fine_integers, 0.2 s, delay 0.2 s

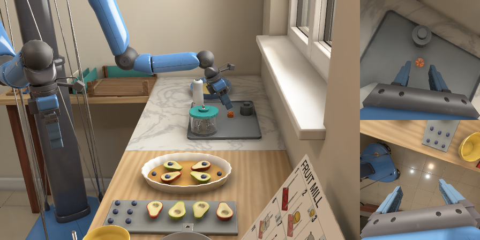R 610 -99 233, 2 1 -100, 100 -9 2, 94. L 315 656 67, 11 40 -91, 97 -26 0, 47. Base. Camera 1608 -216 671, -82 41 -40, 46 88 -5
60961,-9905,23329,23208,21160,361,9400,31509,65606,6696,-22566,-17288,-4877,4676,0,0,0

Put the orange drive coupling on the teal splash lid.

60982,-9916,23299,23210,21161,362,9400,31571,65715,6285,-22524,-17236,-4993,4676,2,1,2
